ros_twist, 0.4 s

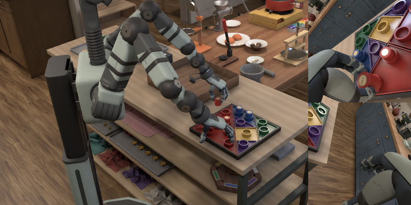R 433 -359 204, 0 0 -100, 100 0 0, 81, tips 13 -10 103, 18 89 104, 3 90 105, -11 90 102. L 544 41 105, -1 -1 -100, -88 47 0, 23, tips 12 -20 104, 20 -56 106, 5 -57 105, -8 -36 47. Base. Camera 169 -1402 1039, 5 85 -53, 99 -12 -9

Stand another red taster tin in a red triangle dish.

right_twist: {linear: {x: 0.000, y: 0.000, z: 0.000}, angular: {x: 0.00, y: 0.00, z: 0.00}}
right_gripper: {position: 0.081}
right_thumb: {thumb_x: 0.000, thumb_y: 0.000, thumb_z: 0.000}
right_index: {index_x: 0.000, index_y: 0.000, index_z: 0.000}
right_middle: {middle_x: 0.000, middle_y: 0.000, middle_z: 0.000}
right_ring: {ring_x: 0.000, ring_y: 0.000, ring_z: 0.000}
left_twist: {linear: {x: 0.013, y: -0.235, z: -0.019}, angular: {x: 0.00, y: -0.01, z: -0.41}}
left_gripper: {position: 0.008}
left_thumb: {thumb_x: 0.000, thumb_y: 0.000, thumb_z: 0.000}
left_index: {index_x: 0.000, index_y: 0.000, index_z: 0.000}
left_middle: {middle_x: 0.000, middle_y: 0.000, middle_z: 0.000}
left_ring: {ring_x: 0.000, ring_y: 0.000, ring_z: 0.000}
cmd_vel: {linear: {x: 0.000, y: 0.000}, angular: {z: 0.000}}
